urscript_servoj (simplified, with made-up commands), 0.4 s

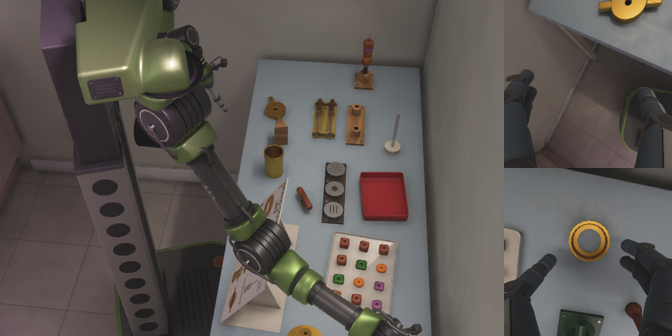R joints 49 30 56 -144 108 -136, 498 -578 828, 21 -1 -98, -4 -100 0, 82, tips 0 -50 146, 12 49 147, -12 49 147. L joints 70 -33 133 29 -113 22, 229 383 884, 38 31 -87, 8 -95 -30, 126, tips 0 75 145, 12 -74 147, -12 -74 147. Torso joints 668. Base. Camera 89 -1247 2409, 9 64 -76, 98 -18 -3
right: servoj([0.8569, 0.5284, 0.9840, -2.5194, 1.8900, -2.3817])
right: rq_move(90)
right: set_thumb([0.000, -0.050, 0.146])
right: set_index([0.012, 0.049, 0.147])
right: set_middle([-0.012, 0.049, 0.147])
left: servoj([1.2286, -0.5696, 2.3247, 0.5130, -1.9769, 0.3802])
left: rq_move(0)
left: set_thumb([0.000, 0.075, 0.145])
left: set_index([0.012, -0.074, 0.147])
left: set_middle([-0.012, -0.074, 0.147])
set_torso([0.668])
set_base([0.000, 0.000, 0.0000])

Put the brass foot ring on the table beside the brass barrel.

right: servoj([0.8479, 0.6136, 0.7271, -2.5378, 1.7559, -2.4791])
